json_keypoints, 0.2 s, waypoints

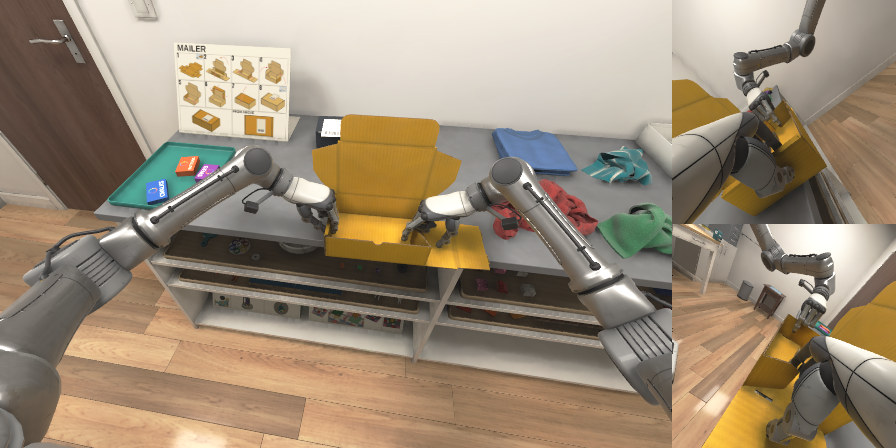R 646 -125 29, -5 19 -98, 0 98 19, 48, tips 11 7 134, 16 95 136, 7 47 80, -11 44 71. L 635 108 47, 5 -27 -96, -2 96 -28, 0, tips 18 -44 132, 21 -63 135, 7 -49 67, -11 -47 60. Base. Head 9 46. Camera 134 12 591, 69 10 -72, 15 -99 0
{"right": {"points": [652.3, -148.3, 146.3, 646.4, -158.1, 22.1, 646.3, -91.8, 35.3], "thumb": [11.5, 7.2, 133.8], "index": [16.4, 94.7, 135.7], "middle": [7.0, 47.1, 80.4], "ring": [-11.0, 43.5, 70.8]}, "left": {"points": [629.1, 140.9, 162.1, 635.1, 117.7, 44.1, 635.4, 98.4, 49.6], "thumb": [17.6, -43.6, 132.0], "index": [20.9, -62.7, 135.0], "middle": [7.1, -49.0, 67.4], "ring": [-11.0, -46.8, 60.2]}, "base": [0.0, 0.0, 0.000], "head": [0.149, 0.800]}

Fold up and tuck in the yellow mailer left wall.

{"right": {"points": [653.2, -148.1, 144.6, 646.7, -158.3, 20.5, 646.5, -91.9, 33.5], "thumb": [11.9, 6.9, 133.8], "index": [16.4, 94.9, 135.7], "middle": [6.6, 46.5, 80.2], "ring": [-11.0, 43.5, 70.7]}, "left": {"points": [628.4, 140.5, 146.6, 633.5, 117.6, 28.5, 633.9, 98.3, 34.0], "thumb": [17.5, -59.3, 125.1], "index": [20.9, -41.5, 125.6], "middle": [7.1, -48.7, 67.6], "ring": [-11.0, -46.4, 60.4]}, "base": [-0.1, -0.1, 0.000]}
